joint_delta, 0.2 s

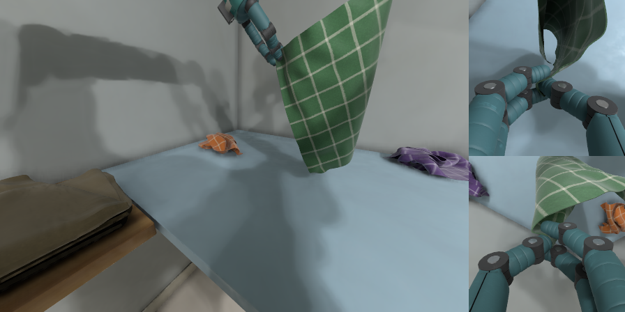R joints 137 62 -79 83 102 -97 -50, 569 -161 362, 32 -1 -95, -20 98 -8, 0, tips 0 1 142, 12 2 147, -12 -8 142. L joints 108 54 -62 86 -68 66 -121, 570 -5 245, 11 -63 -77, -99 -8 -7, 0, tips 0 0 141, 12 -5 146, -12 -3 144. Torso joints 423. Base. Head 10 22. Camera 193 16 173, 91 16 -38, 17 -98 0

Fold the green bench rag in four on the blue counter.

R509510479505512511587500t500521485i500477487m500487492 L527495488489491532507500t500482488i500519489m500516492 B500500500
